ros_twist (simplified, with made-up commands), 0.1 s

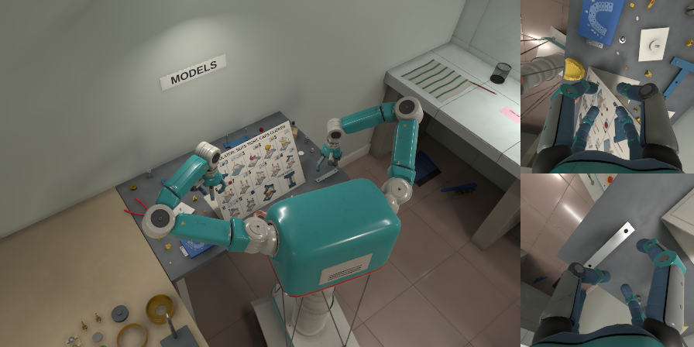R 406 -206 71, -1 0 -100, 97 24 -1, 29, tips 0 -3 113, 58 0 123, 0 39 123, -58 0 123. L 327 345 200, 0 0 -100, 21 98 0, 40, tips 0 27 123, 27 0 123, 0 -27 123, -27 0 123. Base. Camera -648 523 1474, 60 -23 -77, -34 -94 2

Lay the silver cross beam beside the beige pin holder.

right_twist: {linear: {x: -0.003, y: -0.001, z: -0.003}, angular: {x: 0.00, y: 0.00, z: 0.00}}
right_gripper: {position: 0.018}
right_thumb: {thumb_x: 0.000, thumb_y: 0.132, thumb_z: -0.108}
right_index: {index_x: 0.056, index_y: 0.000, index_z: 0.001}
right_middle: {middle_x: 0.000, middle_y: 0.000, middle_z: 0.000}
right_ring: {ring_x: -0.059, ring_y: 0.000, ring_z: 0.002}
left_twist: {linear: {x: 0.000, y: 0.000, z: 0.000}, angular: {x: 0.00, y: 0.00, z: 0.00}}
left_gripper: {position: 0.040}
left_thumb: {thumb_x: 0.000, thumb_y: 0.000, thumb_z: 0.000}
left_index: {index_x: 0.000, index_y: 0.000, index_z: 0.000}
left_middle: {middle_x: 0.000, middle_y: 0.000, middle_z: 0.000}
left_ring: {ring_x: 0.000, ring_y: 0.000, ring_z: 0.000}
cmd_vel: {linear: {x: 0.000, y: 0.000}, angular: {z: 0.00}}
